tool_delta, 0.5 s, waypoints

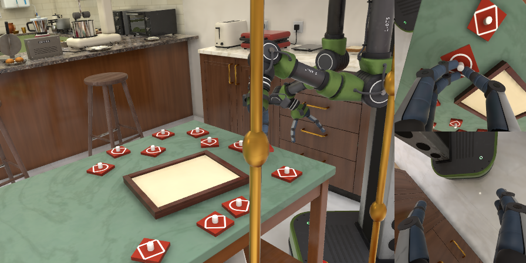R 490 682 1607, 26 90 -35, -96 28 -1, 126, tips 0 -75 146, 12 74 147, -12 74 147. L 147 407 940, 0 100 0, -39 0 -92, 3, tips 0 12 145, 12 -11 147, -12 -5 145. Base. Camera 1293, -3 36 93, 100 7 0

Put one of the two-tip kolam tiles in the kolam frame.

R500501499 L444611500499500457497t500497499i500506498m500500500 B500500499
